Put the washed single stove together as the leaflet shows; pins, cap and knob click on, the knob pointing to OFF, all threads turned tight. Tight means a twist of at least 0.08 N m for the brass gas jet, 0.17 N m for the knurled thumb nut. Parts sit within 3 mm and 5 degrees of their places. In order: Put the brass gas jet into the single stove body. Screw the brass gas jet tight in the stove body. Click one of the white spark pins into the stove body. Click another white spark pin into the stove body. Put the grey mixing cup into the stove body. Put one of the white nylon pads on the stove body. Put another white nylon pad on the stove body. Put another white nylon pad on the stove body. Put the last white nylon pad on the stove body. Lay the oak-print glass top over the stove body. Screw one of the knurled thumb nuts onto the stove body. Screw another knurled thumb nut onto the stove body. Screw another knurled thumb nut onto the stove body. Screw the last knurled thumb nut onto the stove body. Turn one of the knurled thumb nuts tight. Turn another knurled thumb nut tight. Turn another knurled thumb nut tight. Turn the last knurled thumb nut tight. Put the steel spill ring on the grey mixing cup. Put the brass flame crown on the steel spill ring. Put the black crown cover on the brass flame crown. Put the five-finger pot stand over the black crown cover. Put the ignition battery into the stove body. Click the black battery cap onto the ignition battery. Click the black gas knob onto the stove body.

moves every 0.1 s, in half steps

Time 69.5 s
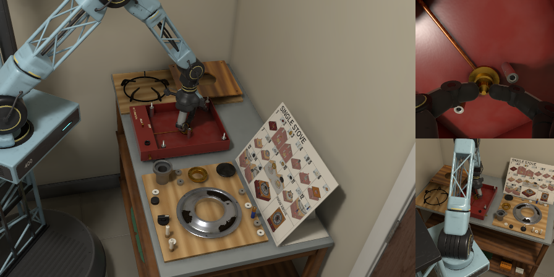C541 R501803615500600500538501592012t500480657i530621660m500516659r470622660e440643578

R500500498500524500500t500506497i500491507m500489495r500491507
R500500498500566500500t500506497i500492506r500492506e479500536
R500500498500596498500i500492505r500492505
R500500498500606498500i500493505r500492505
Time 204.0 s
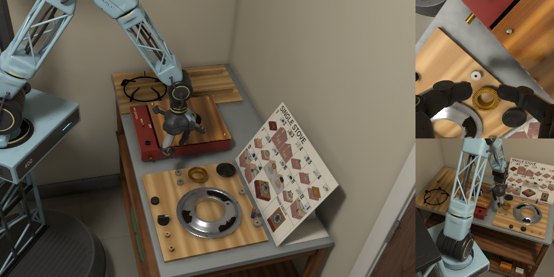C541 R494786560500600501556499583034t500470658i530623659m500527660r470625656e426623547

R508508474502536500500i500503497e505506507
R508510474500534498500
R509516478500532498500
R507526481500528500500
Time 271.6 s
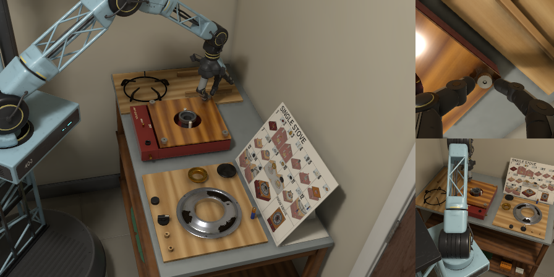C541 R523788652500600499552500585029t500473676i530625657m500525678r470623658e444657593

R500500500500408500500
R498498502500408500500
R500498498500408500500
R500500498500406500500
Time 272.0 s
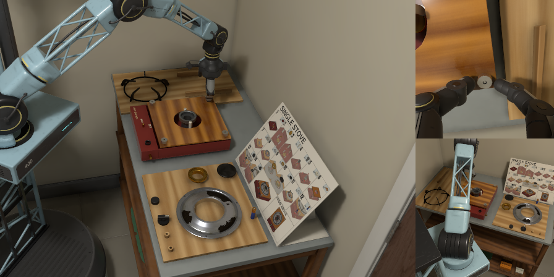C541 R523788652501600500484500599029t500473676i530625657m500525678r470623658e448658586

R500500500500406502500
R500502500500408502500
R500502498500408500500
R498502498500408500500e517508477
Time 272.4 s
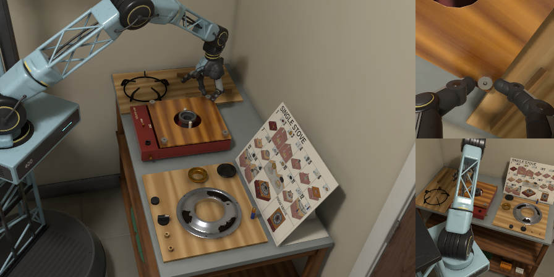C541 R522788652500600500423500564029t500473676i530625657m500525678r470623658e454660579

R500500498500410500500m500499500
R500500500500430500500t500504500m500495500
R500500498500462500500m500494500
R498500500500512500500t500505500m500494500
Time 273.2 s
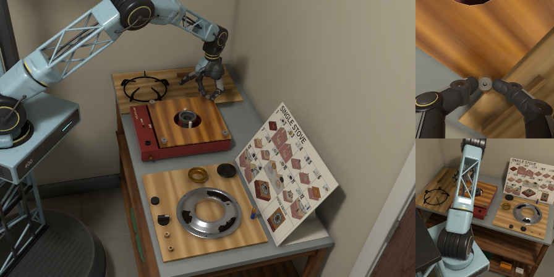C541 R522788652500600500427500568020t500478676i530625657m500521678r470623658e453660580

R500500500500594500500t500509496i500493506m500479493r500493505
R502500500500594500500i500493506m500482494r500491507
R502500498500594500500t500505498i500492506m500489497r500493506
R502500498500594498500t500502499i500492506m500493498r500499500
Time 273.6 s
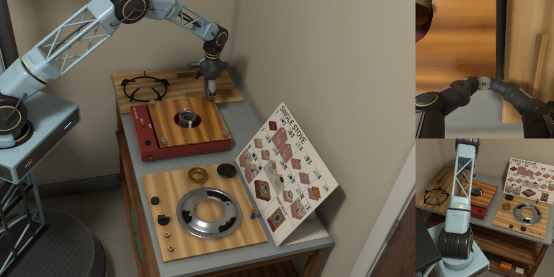C541 R522788652500600500490500599016t500479675i530617663m500518678r470611668e448658587

R502502498500596498500i500493505r500504497
R502502498500596500500
R501502496500594500500i500499501r500499500e475500536
R501502496500594500500r500500499
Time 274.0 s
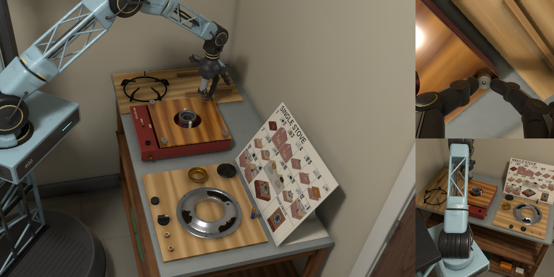C541 R523788652500600500559500581016t500479675i530611668m500518678r470614666e443658594

R499502496500594500500
R499504496500594500500i500500499r500499501
R499504496500594500500i500501499
R500504498500594500500i500501499r500498502
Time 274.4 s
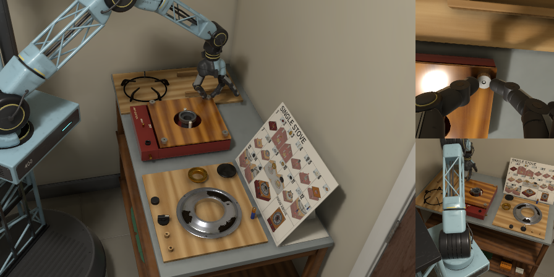C541 R523788652500600500598500522015t500479675i530611667m500517678r470613666e438658601

R500504498500594500500
R498504498500594500500m500496499
R498504500500594500500t500503499e474512539
R498504500500594500500
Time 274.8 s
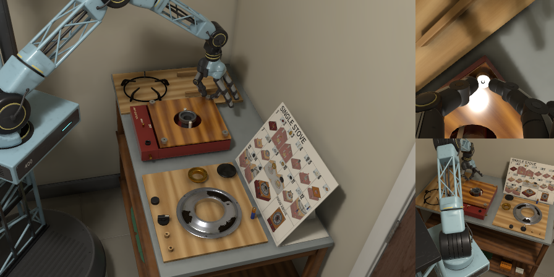C541 R523788651500600500588500452015t500478675i530612667m500516677r470612667e433659607

R498504500500594500500
R498504500500592500500
R498504500500590500500
R498504500498590500500
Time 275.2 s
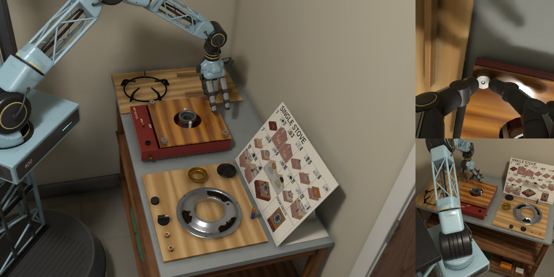C541 R523788651500600500535500406014t500479674i530612667m500516677r470612667e429662614

R498504500498590500500t500503500m500496499
R498506500500590500500
R498506500500590500500e479522534
R498506500500592500500
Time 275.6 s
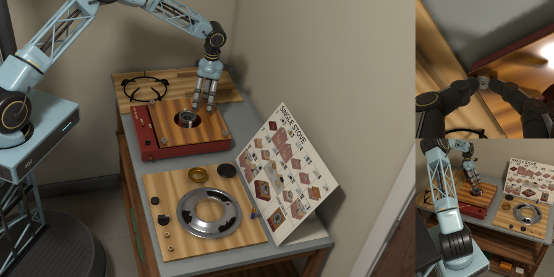C541 R523788651500600500467500406013t500479675i530612667m500516677r470612667e424666620

R498506500500590500500
R498504498500576500500t500501500m500497499
R500498500500540500500t500499500m500499500
R500494500498498500500m500501500
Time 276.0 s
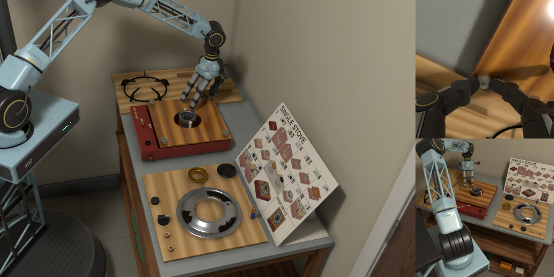C541 R522787652500600500424500435013t500480675i530612667m500516678r470612667e421668625

R500496498498452500500t500498500
R500498500500422500500t500498500i500502499m500503500r500502499
R500500500500410502500t500494500i500507495m500507500r500507495e517484477
R500502498500408502500t500495501i500509493r500509493
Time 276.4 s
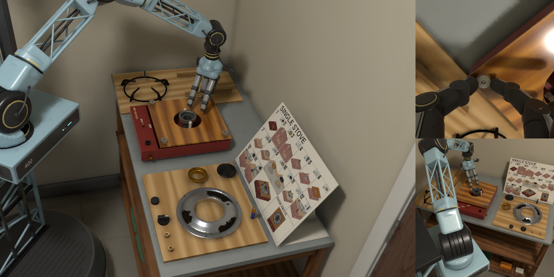C541 R523787651500600500464500407019t500477675i530615665m500519678r470615665e424665621

R500502500500410500500i500508493m500505501
R500500498500410500500i500506495r500505495
R500500500500416500500i500504497r500504496
R500502500500448500500m500501500r500504496
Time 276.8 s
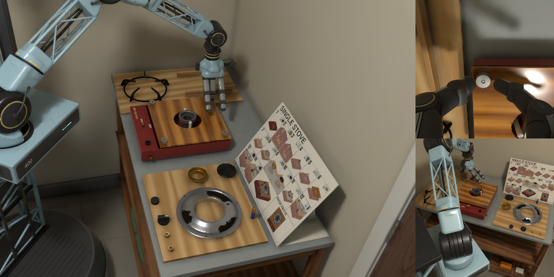C541 R523788652500600499531499405027t500474676i530624658m500524678r470620661e428662615

R500498498500482500500i500501499r500503497
R498498500
hold
R500500500500500500500i500503497r500503497
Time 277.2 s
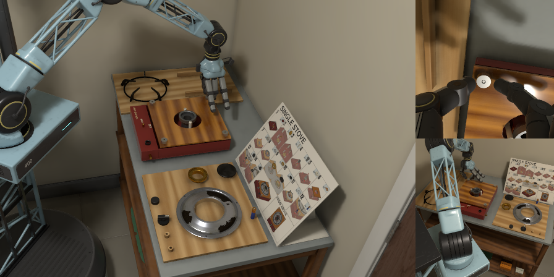C541 R523788652500600499538499408027t500474676i530622660m500525678r470619662e429662614

R500498498500492500500r500506494
R500498498500486500500
hold
hold
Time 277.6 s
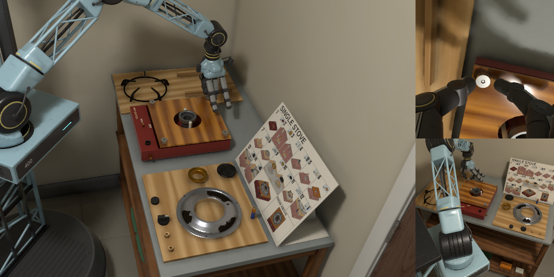C541 R523787651500600499544499410027t500474676i530622659m500525678r470619662e429661613

hold
R500500500r500506495
hold
R500500502502498500500r500504497
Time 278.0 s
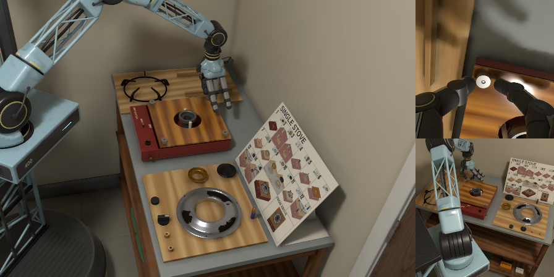C541 R523787652500600500544500410027t500474676i530622659m500525678r470623658e429661613

R500500502502498502500t500501500i500503497m500498500r500502498
Rt500505500m500495500
Rm500495500
Rt500505500i500503497m500495500r500501499
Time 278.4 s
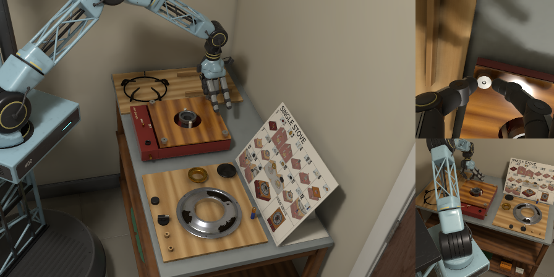C541 R523788652499600500545501411019t500478676i530621660m500520678r470624657e430661613

Rt500505500m500494500
Rt500505500m500495500
Rt500501500m500498499
Rt500504498i500502498m500492496r500498502
Rt500505498i500501499m500490496r500496504
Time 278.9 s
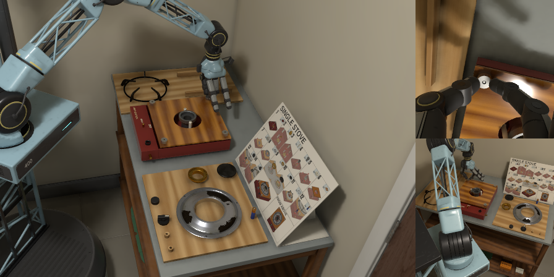C541 R523787652499600500545501411012t500481675i530620661m500516677r470624658e430661613

R500506500500504500500i500501499r500495504
R498514500500512500500t500504499i500501499r500498502
R498518502500530500500t500504499i500501499m500493498r500499501
R498518502500550500500t500505499i500501499m500492498r500501499
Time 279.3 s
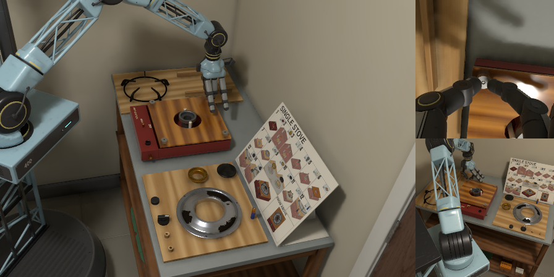C541 R523787651500600500530500405008t500483675i530618663m500514676r470620662e429662614

R498520502500562502500t500506498i500501499m500490497
R498520502500568502500m500489497e484524529
R498520502498568500500t500506498i500502499m500488496r500498502
R496520503498566500500t500505498m500487496r500496503
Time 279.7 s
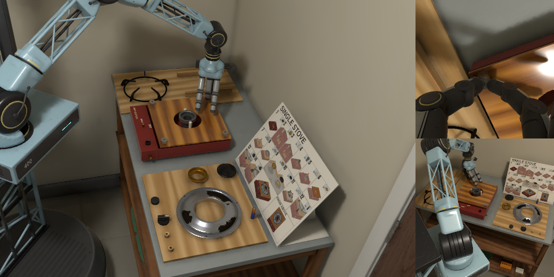C541 R523787651500600500481500402004t500486673i530617664m500513676r470618663e426665619

R496520503500564502500
R497520505500560502500t500506498i500499501m500485495r500498501
R497520505498554502500t500507498i500497502m500484494r500498502
R497520505498548500500m500483494r500496502
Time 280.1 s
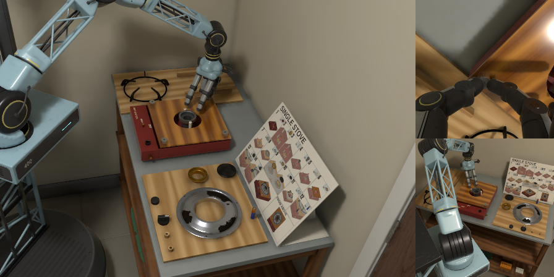C541 R523787651500600500442500419004t500486673i530615665m500513676r470615665e424667622

R499520504500540500500t500508497m500482493
R499520504500532500500t500509497i500496502m500481492r500501499
R499520504500524502500i500495503m500480492
R499520504500516502500t500510496i500494504m500479491r500507495
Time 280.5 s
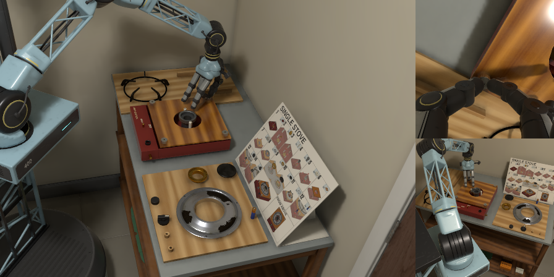C541 R523787651500600500426500433003t500487673i530611667m500513676r470611668e422668624

R499520504500510500500m500478490
Rt500511495i500497502m500476489r500503498
hold
Rt500513494i500498501m500474488r500501499
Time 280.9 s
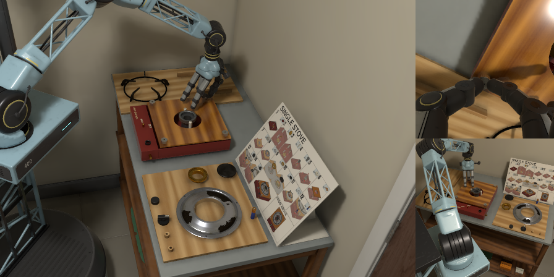C541 R523787651500600500424500434003t500487673i530607670m500513676r470614666e422669624

R499518504i500498501
R499514504t500507497i500503498m500483493r500503498
R499508504t500495501i500512492m500498499r500508493
R501502504t500488502i500515489m500510501r500510492
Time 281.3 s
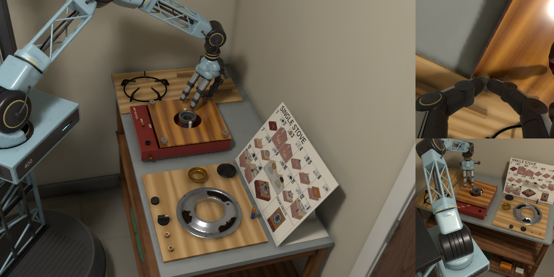C541 R523787651500600500424500435004t500486673i530613666m500513676r470618663e422668624

R501498504500496502500t500486503i500513490m500512502r500509493
R500496502500464500500t500485503i500509493m500512503
R500496498502430500500t500493501m500505501e509484482
R500498498502414500500t500498500
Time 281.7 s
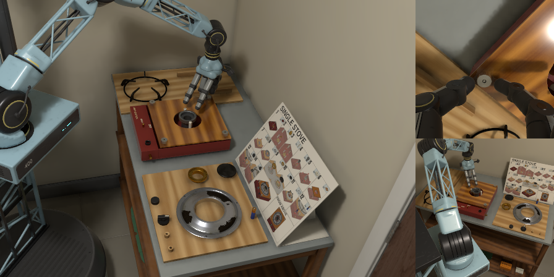C541 R523787652500600500452500412029t500472676i530625657m500525678r470624658e423667622

R502502498500410500500
R500502500500410500500t500501500
R500500500500410500500
R500500500502410500500
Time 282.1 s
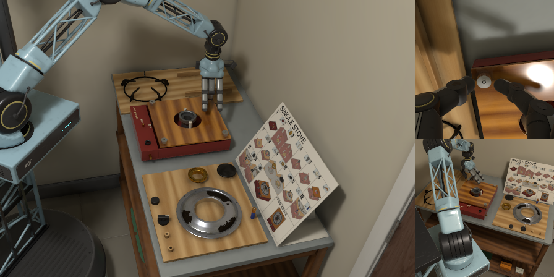C541 R523787652500600500519500402028t500473676i530625657m500525678r470624658e427663616

R500502500502430500500
R502500498500462500500
R500498500500484500500
hold
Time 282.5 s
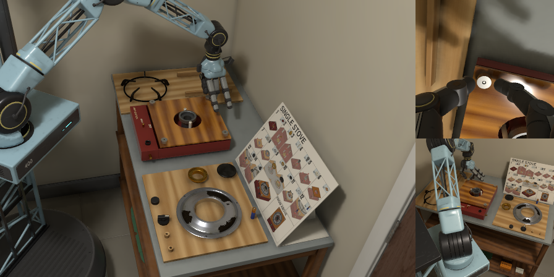C541 R523787652499600500545500411028t500473676i530625657m500525678r470624658e430662613

hold
hold
hold
R498500498t500502500m500499500
R498500498498502500500t500505500m500495500
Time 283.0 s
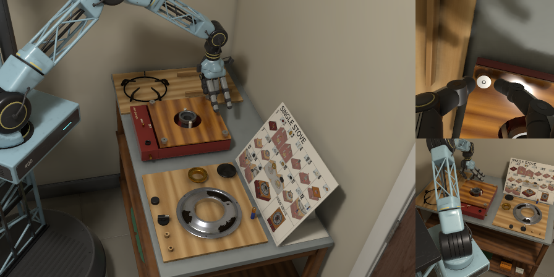C541 R523787652499600500545500411027t500474676i530625657m500524678r470624658e430661613

Rt500505500
R500500500500500500500t500505500m500495500
R500500500t500505500m500495500
Rt500505500m500495500
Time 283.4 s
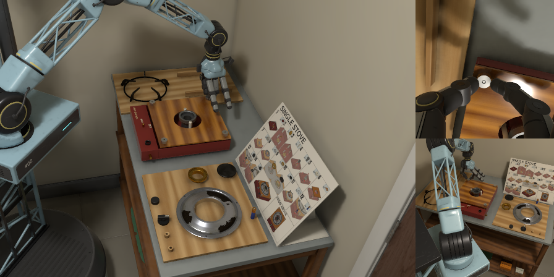C541 R523787652499600500544500410015t500480676i530625657m500518678r470624658e430662613

Rt500505500m500495500
Rt500501500m500499500
R500502498t500504498i500498501m500492497r500499500
R500508498500504500500t500506498i500497502m500491497r500499501
R500514500500512500500i500497502r500499501
